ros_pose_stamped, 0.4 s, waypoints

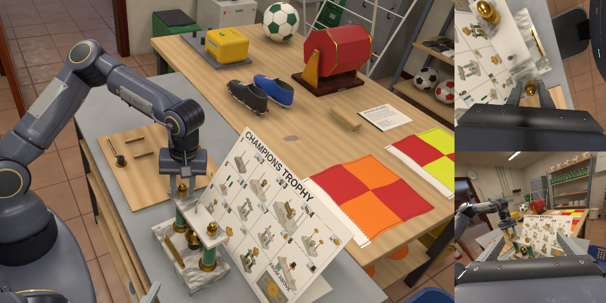R 283 -344 358, 75 66 -7, 65 -75 -12, 110. L 440 16 190, 1 0 -100, -89 45 -1, 33. Base. Camera 155 -562 876, 44 62 -65, 86 -50 10
right_pose: {position: {x: 0.2833, y: -0.3437, z: 0.3576}, orientation: {x: -0.699, y: -0.216, z: -0.621, w: 0.281}}
right_gripper: {position: 0.1100}
left_pose: {position: {x: 0.4403, y: 0.0159, z: 0.1903}, orientation: {x: -0.524, y: 0.852, z: -0.001, w: 0.004}}
left_gripper: {position: 0.0331}
base: {forward: 0.0000, left: 0.0000, turn_left: 0.000}

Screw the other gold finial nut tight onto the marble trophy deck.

right_pose: {position: {x: 0.2838, y: -0.3439, z: 0.3574}, orientation: {x: -0.699, y: -0.217, z: -0.621, w: 0.280}}
left_pose: {position: {x: 0.4408, y: 0.0170, z: 0.1905}, orientation: {x: -0.865, y: 0.502, z: 0.000, w: 0.003}}
